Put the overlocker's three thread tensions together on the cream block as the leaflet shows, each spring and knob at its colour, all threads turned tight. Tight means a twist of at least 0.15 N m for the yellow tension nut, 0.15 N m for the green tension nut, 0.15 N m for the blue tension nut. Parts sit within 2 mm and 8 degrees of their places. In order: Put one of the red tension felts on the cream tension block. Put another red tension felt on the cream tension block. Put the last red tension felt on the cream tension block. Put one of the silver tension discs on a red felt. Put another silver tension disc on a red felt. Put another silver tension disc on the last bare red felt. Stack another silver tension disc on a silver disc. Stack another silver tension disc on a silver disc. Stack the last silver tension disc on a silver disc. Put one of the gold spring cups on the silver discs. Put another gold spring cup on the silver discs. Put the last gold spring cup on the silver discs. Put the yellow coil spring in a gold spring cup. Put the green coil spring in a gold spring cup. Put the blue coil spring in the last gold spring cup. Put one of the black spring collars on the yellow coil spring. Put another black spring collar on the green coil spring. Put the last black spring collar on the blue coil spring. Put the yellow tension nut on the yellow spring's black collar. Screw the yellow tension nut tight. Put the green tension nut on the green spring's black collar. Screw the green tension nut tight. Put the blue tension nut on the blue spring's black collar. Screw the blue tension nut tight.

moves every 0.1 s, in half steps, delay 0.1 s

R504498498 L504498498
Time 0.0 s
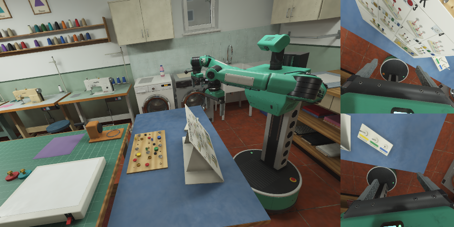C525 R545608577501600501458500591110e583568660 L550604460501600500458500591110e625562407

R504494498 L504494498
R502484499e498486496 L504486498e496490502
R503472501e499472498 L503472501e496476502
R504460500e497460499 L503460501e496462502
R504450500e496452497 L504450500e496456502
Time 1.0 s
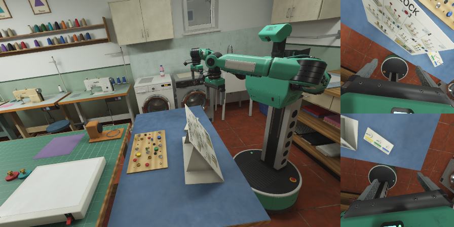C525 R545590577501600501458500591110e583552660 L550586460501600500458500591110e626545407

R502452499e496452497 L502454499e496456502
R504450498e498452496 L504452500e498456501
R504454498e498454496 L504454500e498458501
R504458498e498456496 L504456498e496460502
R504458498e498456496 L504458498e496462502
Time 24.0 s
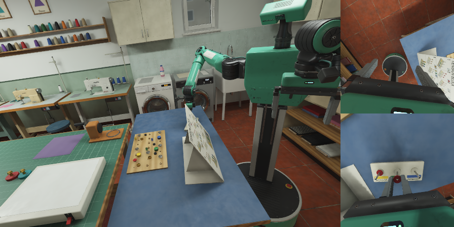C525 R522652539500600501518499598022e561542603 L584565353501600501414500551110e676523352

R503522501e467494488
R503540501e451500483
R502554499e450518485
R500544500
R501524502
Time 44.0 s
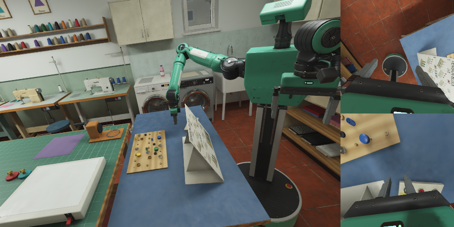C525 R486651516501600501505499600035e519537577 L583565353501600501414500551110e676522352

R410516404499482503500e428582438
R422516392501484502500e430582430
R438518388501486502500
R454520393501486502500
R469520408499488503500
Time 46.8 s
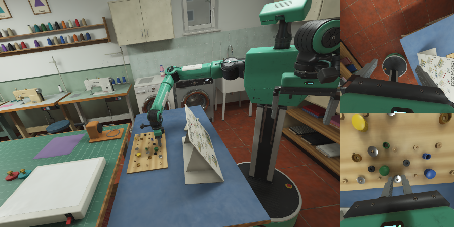C525 R462663477500600501484499599025e499562553 L584565353501600501414500551110e676522352

R538460586
R552470606
R564476611e553432567
R575478606
R583480597
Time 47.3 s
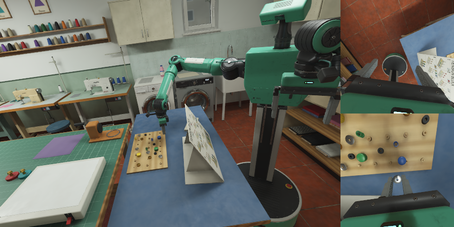C525 R473654502500600500484500599025e512544571 L584564353501600501414500551110e676522352

R592480592
R598480585
R602480580e572436539
R606484576e571442533
R608486570e570444527
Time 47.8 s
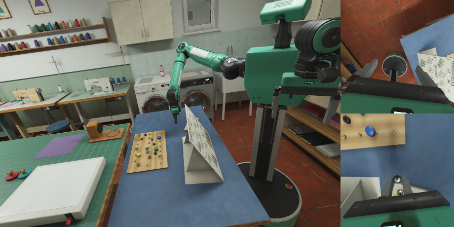C525 R500649527500600500484500599025e531525583 L584565353501600501414500551110e676523352

R604492561e558450517
R593498549e547464512
R572508535e527484509
R549516522e510500506
R526514511e499506503
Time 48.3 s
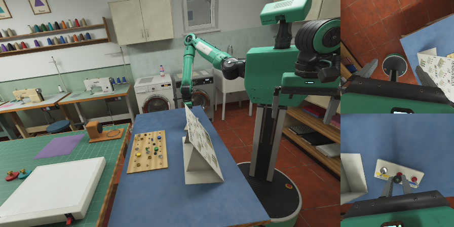C525 R520649538500600500484500599025e542517587 L584564353501600501414500551110e676522352

Re496504500
hold
hold
R503502501
R503506501
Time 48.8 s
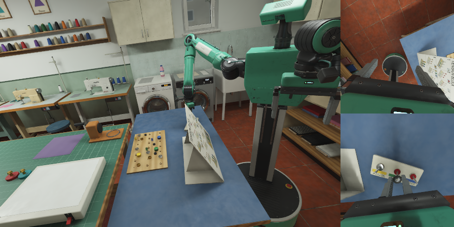C525 R522650539500600501484499599025e541518587 L584565353501600501414500551110e676522352

R503510501
R503514501
R503518501
R503522501
R502536499
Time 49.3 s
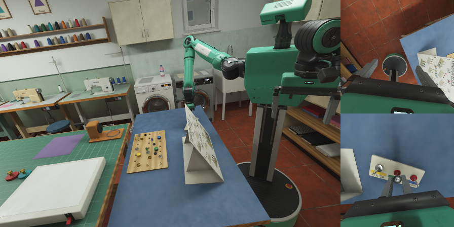C525 R522655539500600500484500599025e538522587 L584564353501600501414500551110e676522352

R503548501
R500540500e475540499
R503522501
R503506501
hold
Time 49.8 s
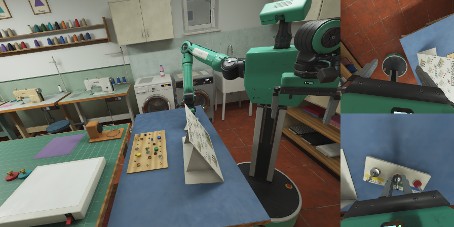C525 R522664539500600501484499599025e534529587 L584564353501600501414500551110e676522352

hold
hold
R502498499500500500510
hold
R503498501
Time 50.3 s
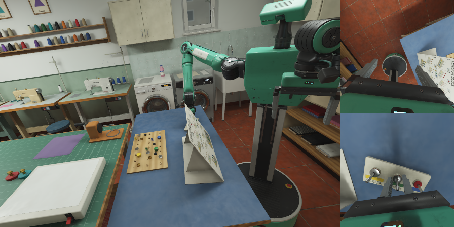C525 R522664539500600501484499599035e533529586 L584564353501600501414500551110e676522352

hold
R503488501
R503470501
R504450503
R504436503e538448500
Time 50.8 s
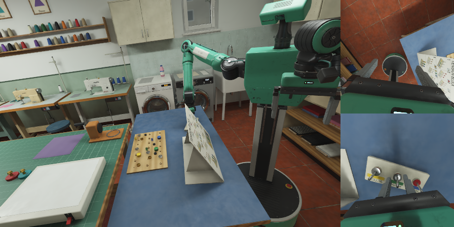C525 R522658539500600501484499599035e537524587 L584564353501600501414500551110e676522352

R487438497e529452496
R459452490500504500500e509470491
R424474483500508500500e480498488
R394494478500512500500e461526489
R376506474498512501500e444544484
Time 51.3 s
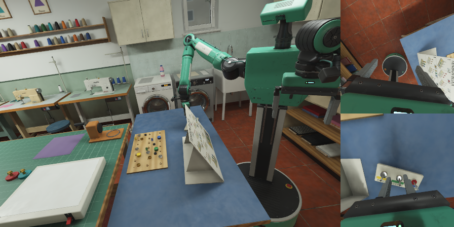C525 R508648536500600501489499599035e537519585 L584564353501600501414500551110e676522352

R371510472498512501500e442554483
R372510474500512500500
R374510473501512502500
R375510472501512502500
R374510473499512503500
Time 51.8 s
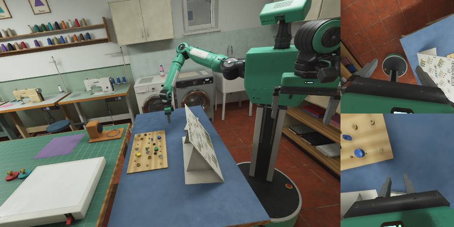C525 R474652528501600501500499600035e521534578 L584564353501600501414500551110e676522352

R372510474499512503500
R372510474501512502500
R374510473501512502500
R374510473501512502500
R380510476502512504500
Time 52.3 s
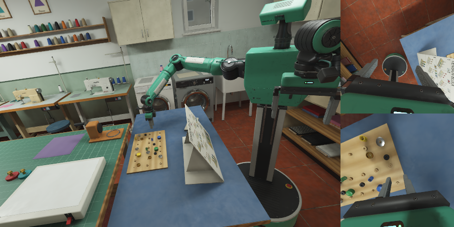C525 R440656520501600500511500599035e506551565 L584564353501600501414500551110e676522352

R388512479502510504500
R410518483501508502500
R438524489501506502500
R466520495502504504500
hold
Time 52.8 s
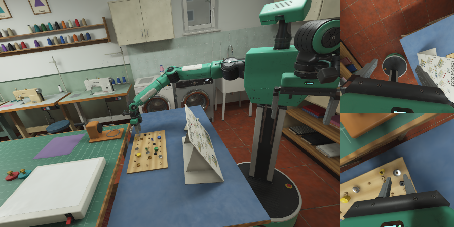C525 R419661515501600500518499598035e497566549 L583565353501600501414500551110e676522352

hold
hold
hold
R504512503
R505526504500502500500
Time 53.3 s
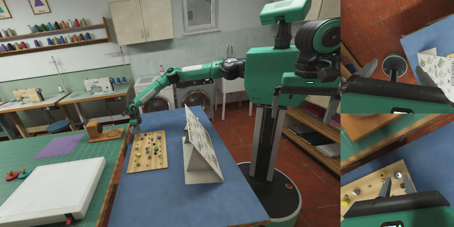C525 R419662516500600501518499598035e497567549 L584564353501600501414500551110e676522352

R505530504
R504522503
R503510501
hold
hold
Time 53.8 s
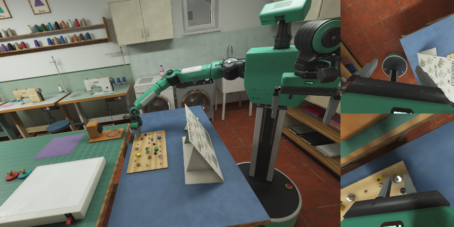C525 R419668516500600501519499598035e497569547 L584564353501600501414500551110e676522352

R504496500500500500465
hold
hold
hold
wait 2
R503478501
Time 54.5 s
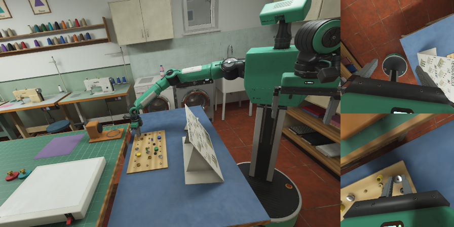C525 R419668516500600501519499598024e497569547 L584564353501600501414500551110e676522352

R505460502
R530450510
R559454519
R589466533
R610476540e544430572
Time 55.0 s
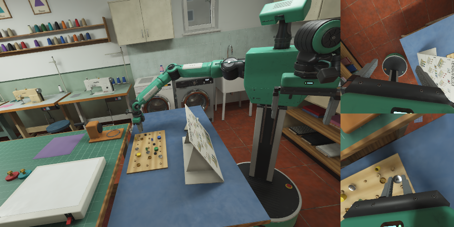C525 R429658520500600501519499598024e502557559 L584564353501600501414500551110e676522352

R623484542e552430570
R625486542e554432562
R625486542e554434553
R625486542
R623486542
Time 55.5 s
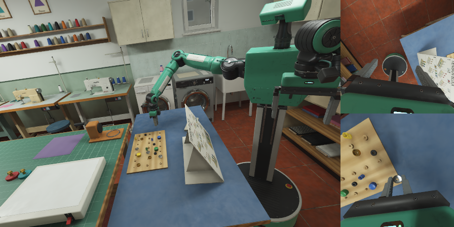C525 R460654531500600501519499598024e517538575 L584564353501600501414500551110e676522352

R626486543
R625486542
R623486542499498498500e558446526
R624486544e562448524
R623486542e561448518
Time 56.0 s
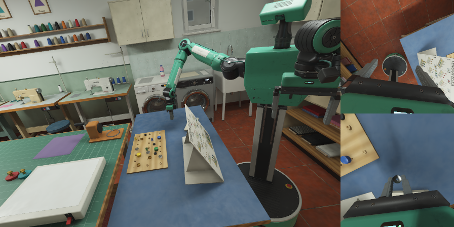C525 R492650542500600501518499598024e533522583 L584564353501600501414500551110e676522352

R623486542e557448511
R619488540e556452509
R614490538e554460508
R601496534e548472509
R575506524
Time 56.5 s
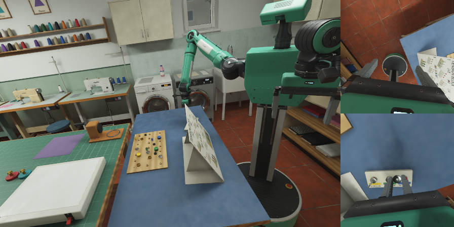C525 R521648552500600500518500598024e548510586 L584564353501600501414500551110e676522352

R551516516
R527514509
hold
hold
hold
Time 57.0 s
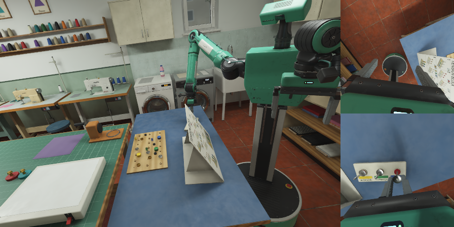C525 R528650554501600500518499598024e550511588 L583565353501600501414500551110e676522352

R503500501
R503504501
R501510502
R501516502
R503518501
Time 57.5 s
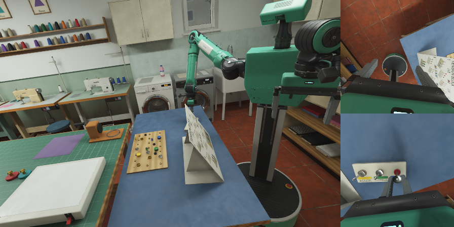C525 R528653554501600500518499598024e549514589 L584564353501600501414500551110e676522352

R503522501
R503536501
R503548501
R501546502
R501524502
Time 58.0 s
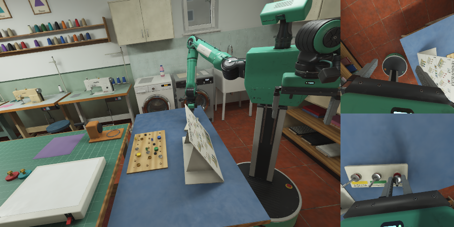C525 R528662554501600500518500598024e545523591 L584565353501600501414500551110e676522352

R503506501
hold
hold
hold
R503498501500502500511
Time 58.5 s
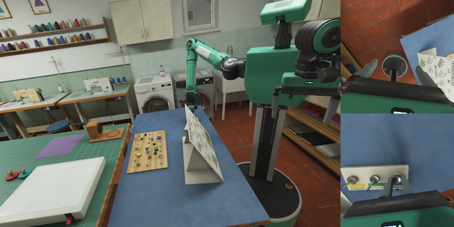C525 R528663554501600501518499598024e545524591 L584564353501600501414500551110e676522352

hold
hold
R502498499
R502496499
R503480501e511484499
R503460501
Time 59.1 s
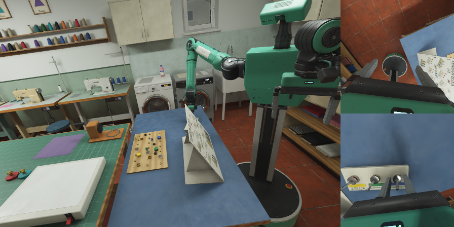C525 R528662554501600501519499598035e546523591 L584565353501600501414500551110e676522352

R503442501
R499434498
R475442486
R447460471e481476476
R420482454e459510485
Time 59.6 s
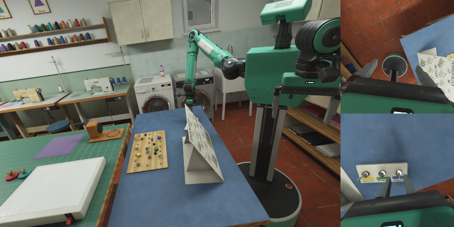C525 R522648551501600501519499598035e547510585 L584564353500600501414500551110e676523352

R402496440e442536487
R395504428e429550485
R397504422e431558484
R403504417e429562480
R410506412499498503500e428566474
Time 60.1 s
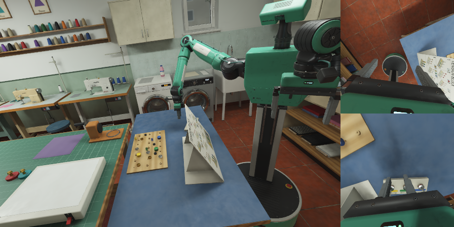C525 R496649532501600501519499598035e531522581 L583565353501600501414500551110e676522352

R413510405e427568468
R418512403e429572462
R426510396e430578455
R433510393e434578451
R442510388e438582444
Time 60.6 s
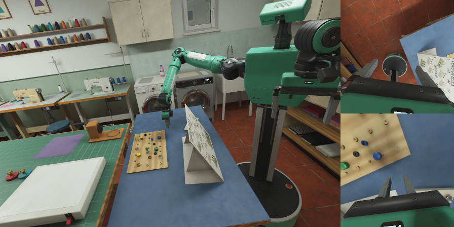C525 R475653506501600500518499598035e512541571 L584565353501600501414500551110e676523352

R449510384
R459510381
R468510377
R478510374e453582414
R483510376e461572410
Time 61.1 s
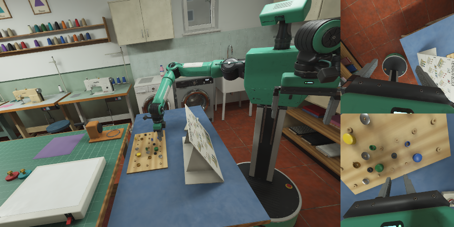C525 R464656474501600501518499598035e499563552 L584564353501600501414500551110e676523352

R492510383
R499514397
R501518423
R502522452
R504514478
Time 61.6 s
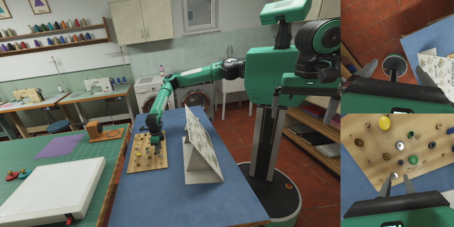C525 R463661450501600501518499598035e493576534 L584565353501600501414500551110e676522352

hold
hold
hold
R503510501
R504522500
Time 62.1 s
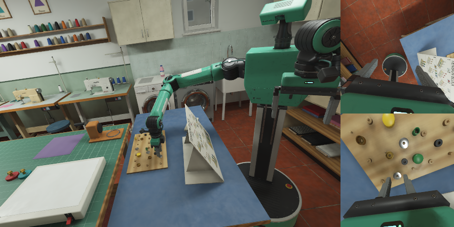C525 R463663449500600500518500598035e493577533 L584564353501600501414500551110e676522352

R504526500500502500500
R503520501
R503510501
hold
hold
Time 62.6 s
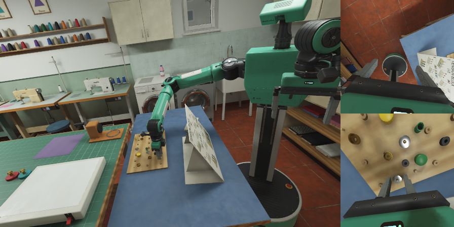C525 R464668449500600500519499598035e493579532 L584564353501600501414500551110e676522352

R503496501500500500465
hold
hold
hold
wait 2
R503478501
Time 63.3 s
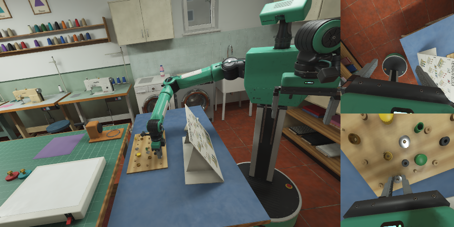C525 R464668449501600501519499598024e493579532 L584564353501600501414500551110e676522352

R503460505
R499452532
R495456565
R495466599
R500476622
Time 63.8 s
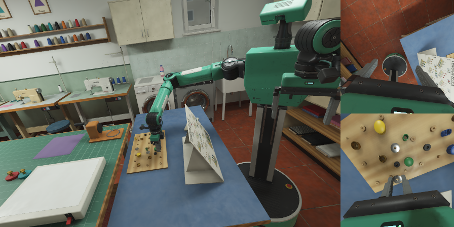C525 R462658461500600500519500598024e495570543 L584565353501600501414500551110e676522352

R510482632
R518482632
R532482628
R546482625
R561482619e556420566
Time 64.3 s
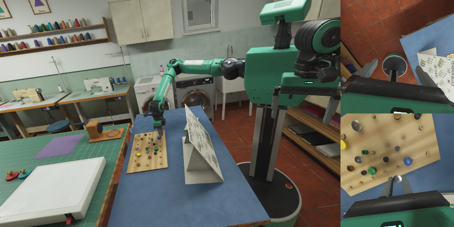C525 R468654495500600500519500598024e506549565 L584564353501600501414500551110e676522352

R576482609
R593482594
R606484580
R617484561e558436533
R625486546e552446527
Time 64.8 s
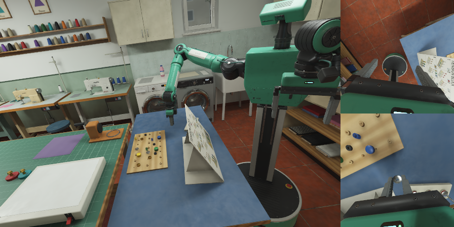C525 R492649518500600500519500598024e523528577 L584564353501600501414500551110e676523352

R619492531e540458517
R608498521e528470510
R582506512
R557512507
R530512502
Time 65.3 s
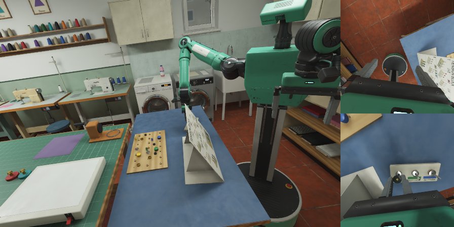C525 R516650524500600500519500598024e530522580 L584564353501600501414500551110e676522352

hold
hold
hold
R503500501
R503504501
